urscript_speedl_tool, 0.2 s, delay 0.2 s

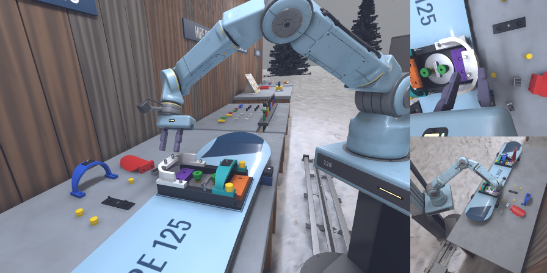R -127 189 537, -19 87 -46, -92 1 39, 34. Base. Camera 325, -2 30 95, 100 7 0

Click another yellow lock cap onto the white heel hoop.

speedl(in_tool([0.045, 0.044, -0.074, -0.09, -0.19, -0.44]), a=5)
rq_move(135)
set_base([0.000, 0.000, 0.00])
